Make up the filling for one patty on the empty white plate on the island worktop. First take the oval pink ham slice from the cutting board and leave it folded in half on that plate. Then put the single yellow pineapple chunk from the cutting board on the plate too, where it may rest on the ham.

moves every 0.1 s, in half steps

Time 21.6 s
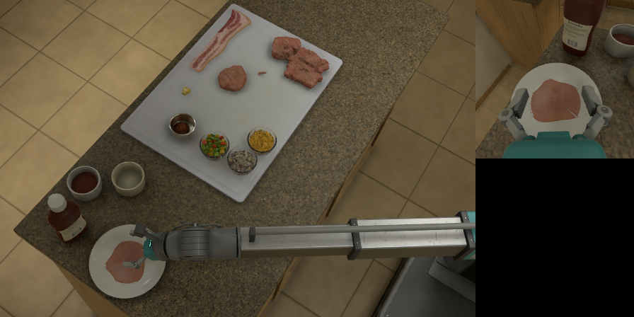C562 R446838368413548510512500599070e513814364

hold
R500504500
R500516500e501518498
R500534500e500532500
R500548500e498542499
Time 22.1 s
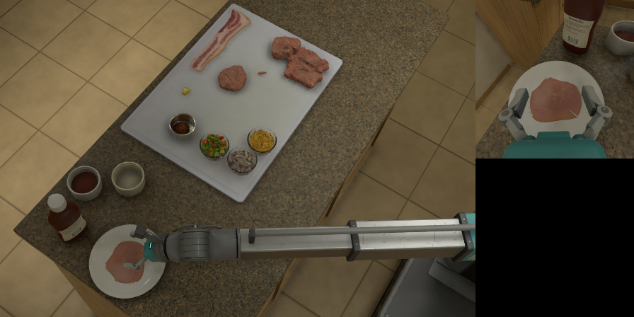C562 R446842368413548510512501599070e513818364

R500556500e497546501
R500554500502500501500e497544501
R500548500e500544500
R500538500e503542499
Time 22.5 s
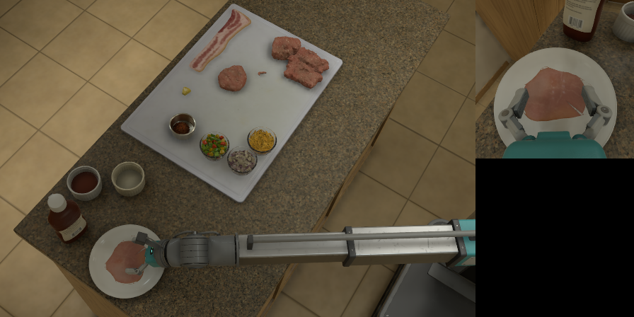C562 R446851368414550510512500599070e513828363

hold
hold
hold
R498502499498500499464
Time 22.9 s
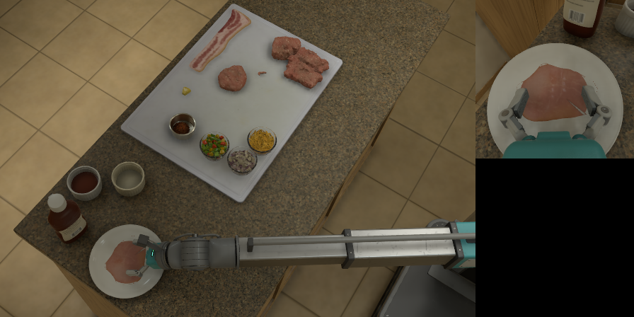C562 R446855368413548511512500599070e513831363

R496506500499500497500
R491510499500502493500
R488514497499502490500
R488516497499502487500
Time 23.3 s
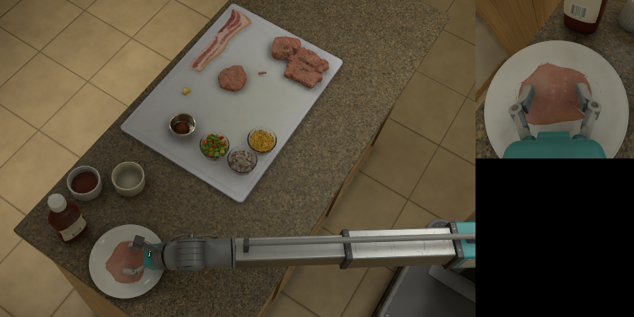C562 R444857368416552511513500599052e510831363

R491518499499500487500
R496514500499500490500
R499510502499500494500
R500504500
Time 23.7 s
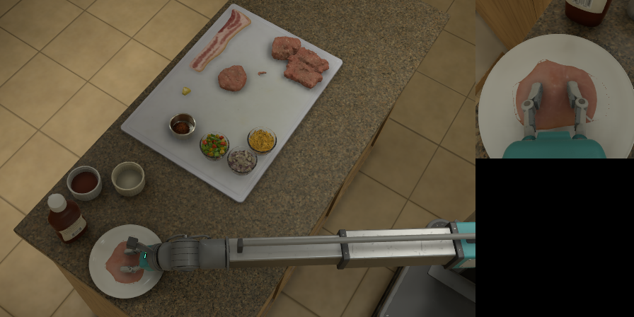C562 R443859368419558511513500599034e507831363

R500504500499500497492
hold
R500504500498500499490
R500504500500500500490
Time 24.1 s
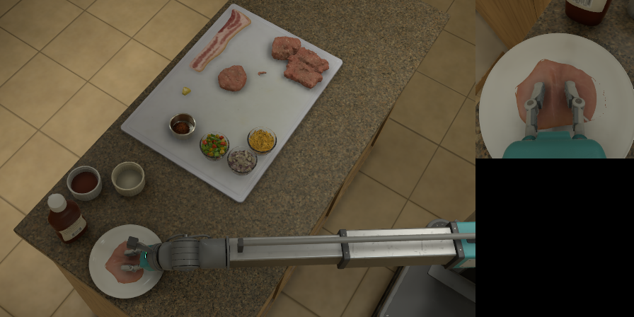C562 R443859368419558510513500599025e507831363

R497504501500502500490
R497504501500502500490
R497504501501500498491
R498504499499500497494
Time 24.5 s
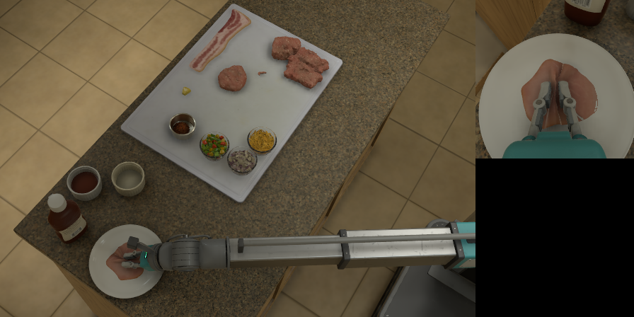C562 R443859368419558511513500599008e507831363

R498504499498500499500
hold
hold
hold
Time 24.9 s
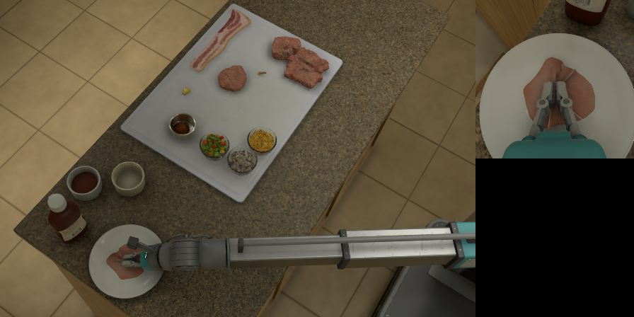C562 R443859368419558511513500599003e507831363

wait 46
R497500501
R497488501e497484501
R499468502e500468500
R502450501e502456501
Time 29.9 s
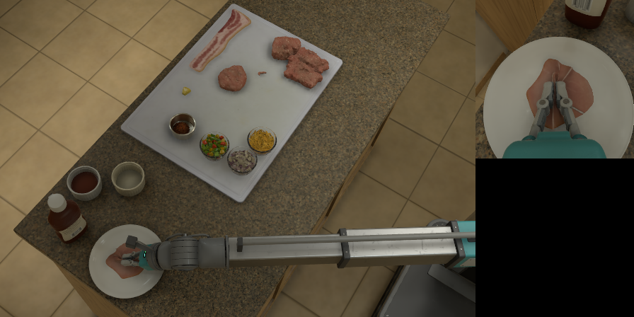C562 R443856368420558511513500599003e507828363

R500444500e503454499
R500446500e503454499
R500454500e500456500
R500466500e497464501
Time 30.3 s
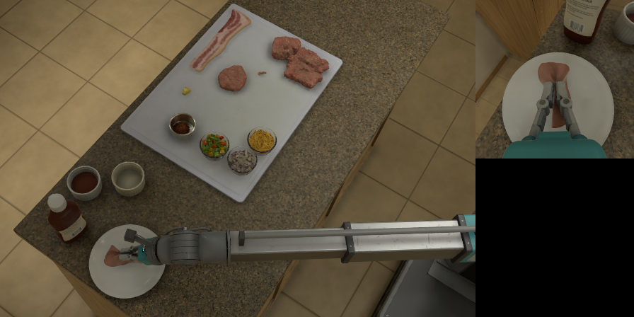C562 R443846368419558511513500599003e507818363

hold
hold
hold
hold
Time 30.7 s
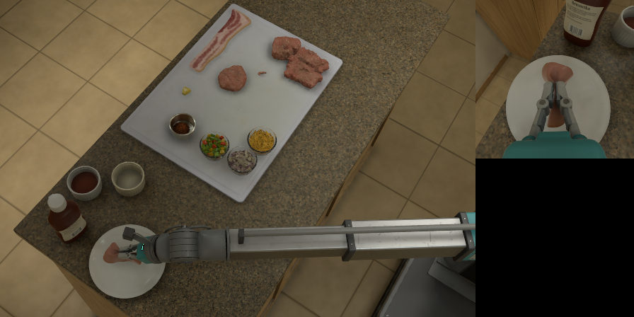C562 R443844368420558511513500599003e507815363

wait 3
R500500500497502501500
R499498497493504503500
R499496494486506503500
R500496493481510504500
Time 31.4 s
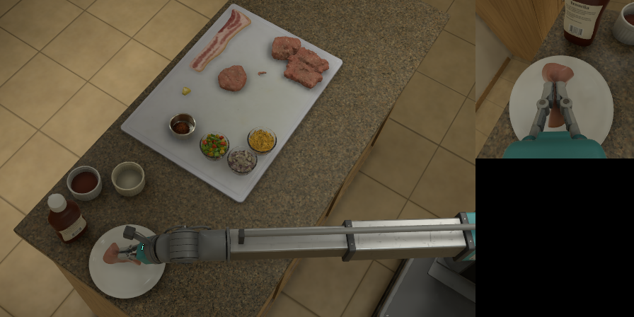C562 R442844367419558510516506599003e507815363

R498494492477512506500
R498492489473514509500
R498492489470516507500
R499492490470514507500
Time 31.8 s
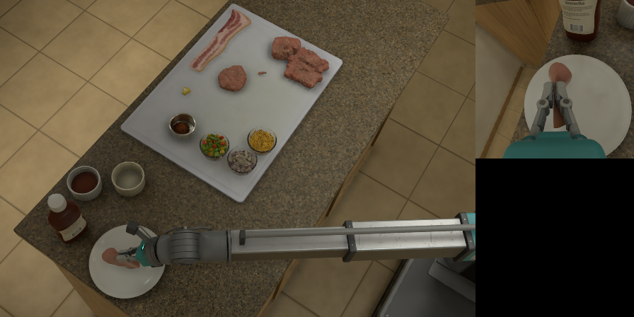C562 R442842365417555507525526593003e508815362

R499492490470514507500
R498492492470514507500
R498492489470514507500
R498492489470512507500
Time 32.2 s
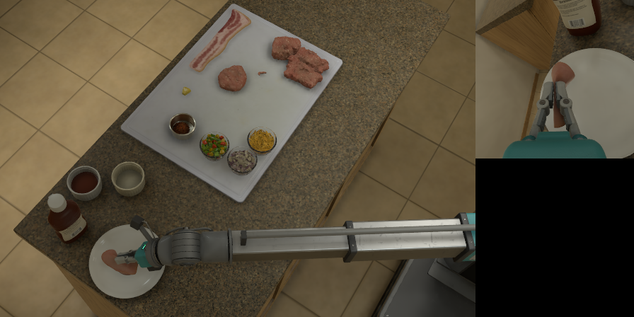C562 R442841363415552504533548582003e508815362

R498492489469512504500
R497494491469512504500
R498494492473510504500
R498494492476510504500
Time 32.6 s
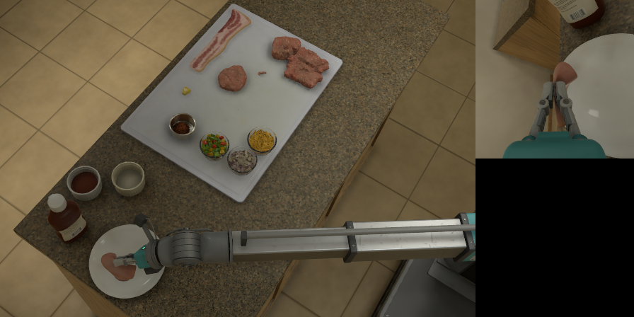C562 R441840361413550500537566566003e509815361

R499494494483506504500
R500496496489504502500
hold
hold
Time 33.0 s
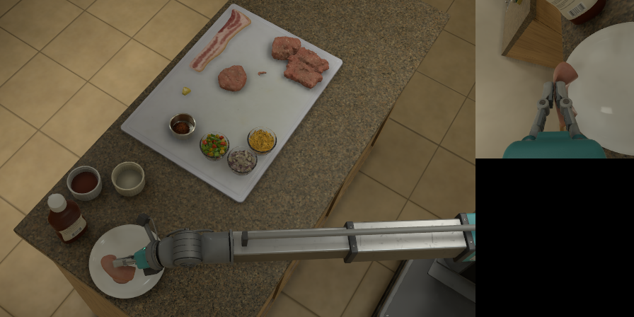C562 R441839360412548498538572558003e509815361

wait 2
R500502500
R500510500e498510499
R500526500e498526499
R500538500e500538500
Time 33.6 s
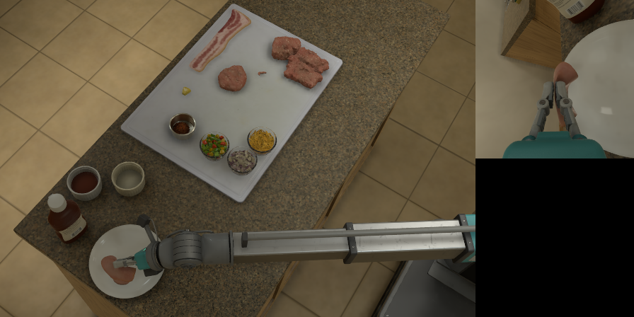C562 R441841360412548498538572558003e509818361

R500542500e500540500
R500530500e500530500
R500514500
hold
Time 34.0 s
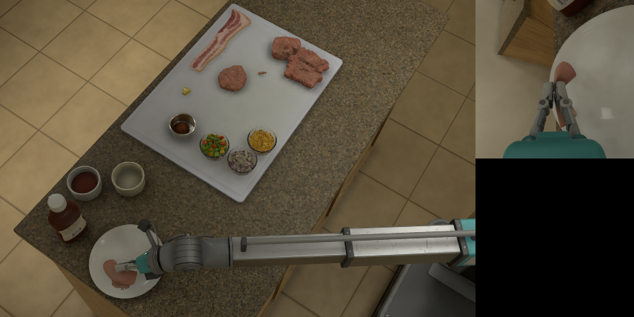C562 R441848360412548498538572558003e509825361

R500498500
hold
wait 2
R501502506499500497500
R503504509500500496500
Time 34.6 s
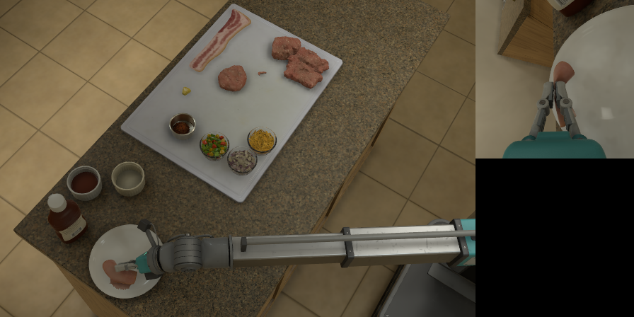C562 R441848360413548498539572558003e509824361

R504510517500500493500
R506514520500500488500
R506518528501500487500
R509518530500500486500
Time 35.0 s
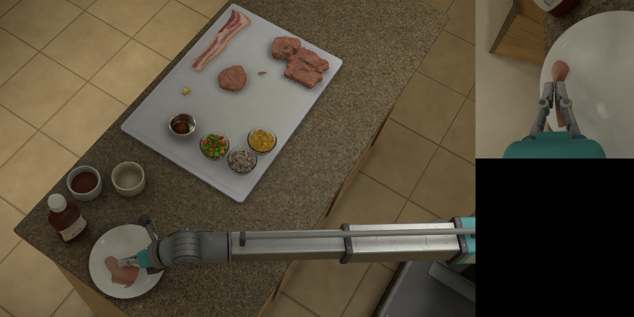C562 R442851365416555499544568558003e508824365

R509518530499500487500
R508518529500500488500
R507518526501500487500
R507516526500500488500
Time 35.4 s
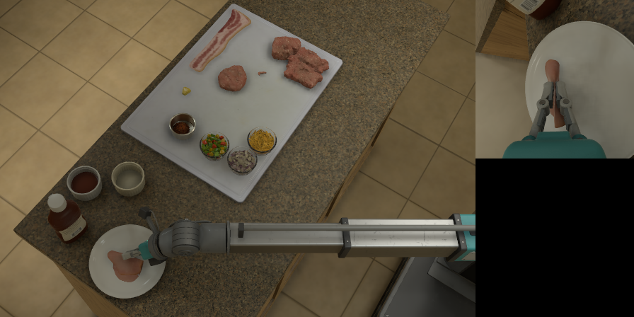C562 R444855371422562498550564558003e507824371

R506510520499500490500
R504506512500500493513
R502502504
hold
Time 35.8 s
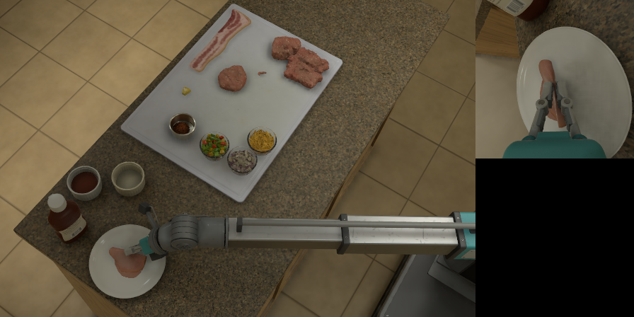C562 R445857374425566498553561558008e507824374

hold
hold
hold
R499500502
R502500508
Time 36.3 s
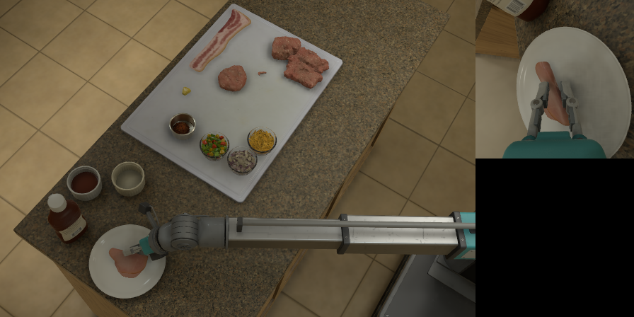C562 R445857374425566498553561558016e507824374

R506498516
R511492531501500506500
R513486542500500512500
R515474543499500521500
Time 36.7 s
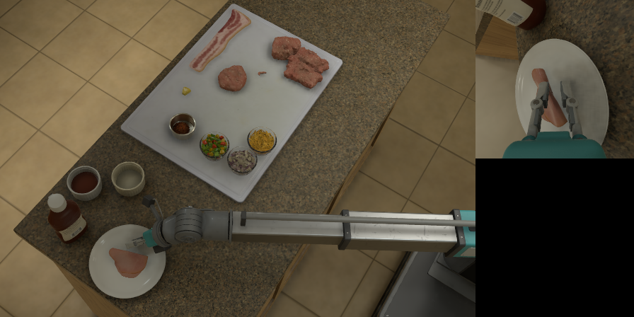C562 R447855380423563498551563558016e510824379

R513464535500500526500
R510468521500500522500
R506478513500500514500
R502488508
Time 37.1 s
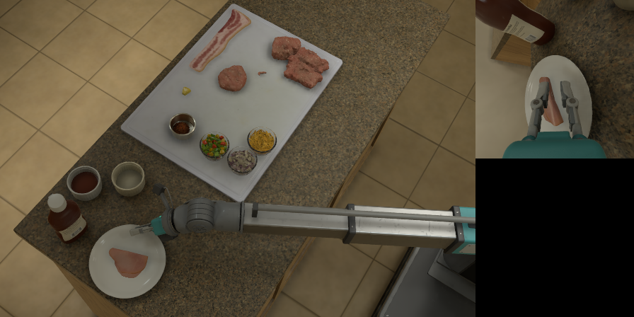C562 R449849385414551498540570558016e516824384

hold
R500498500
hold
R500498500
R500488500e500490500
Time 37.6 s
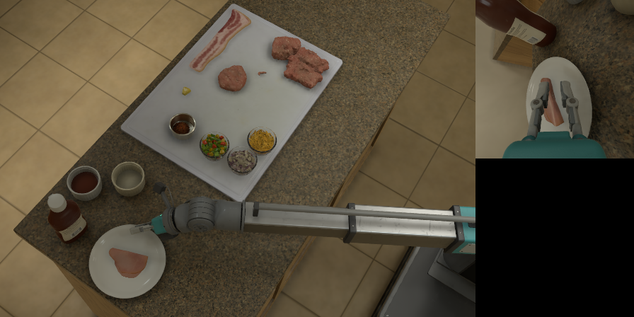C562 R449849386413550498540571559016e516824384

R500472500e500474500
R500458500e500460500
R500456500e500458500
R500464500e500466500
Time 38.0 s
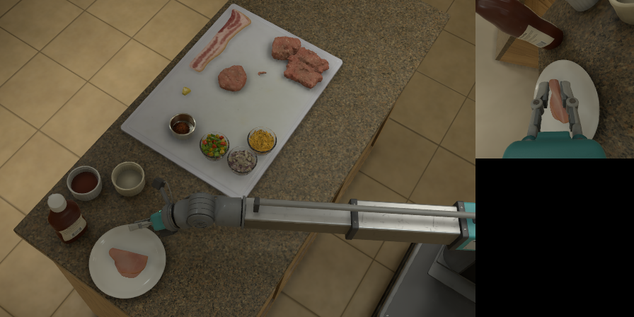C562 R449841386413550498540571559016e516817384

R500480500
hold
R500502500499500502500
hold
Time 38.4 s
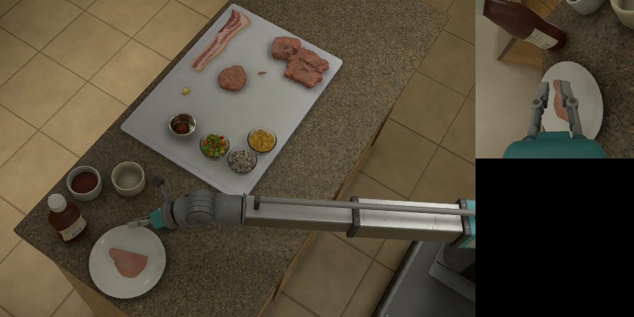C562 R449839386413550498540571558016e516814384

hold
R503498514503502499534
R508498529506502499500
R512498551510504499500
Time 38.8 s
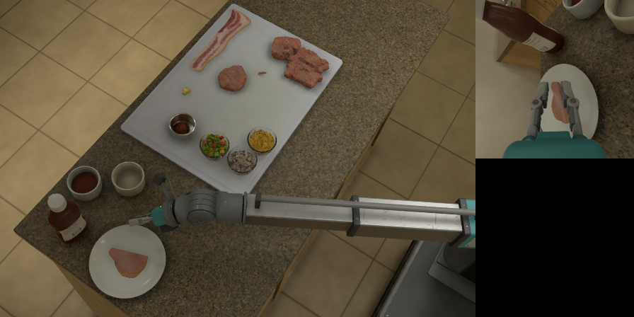C562 R450839389413550500540570559020e517814386

R517500570514504500500
R521500590519506500500
R523500601523508498500
R526500604523508498500
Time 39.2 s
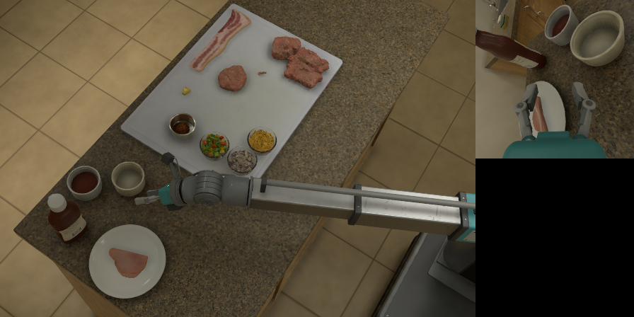C562 R454839407414550510543561566050e521815398

R524500606521506497500
R524500606522506495500
R526500604522508495500
R525500602520508494500
